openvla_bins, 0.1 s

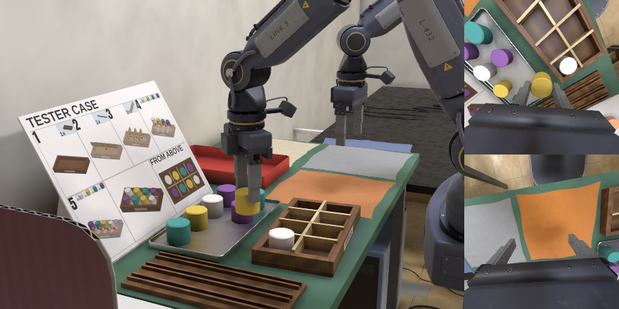R 281 -48 1352, 2 96 28, -50 25 -83, 110. L 29 67 1038, 2 96 28, 40 25 -88, 45. Base. Camera 472, -2 -96 -28

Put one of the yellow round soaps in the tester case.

128 128 128 128 128 128 255 139 127 129 128 128 128 90 128 128 128
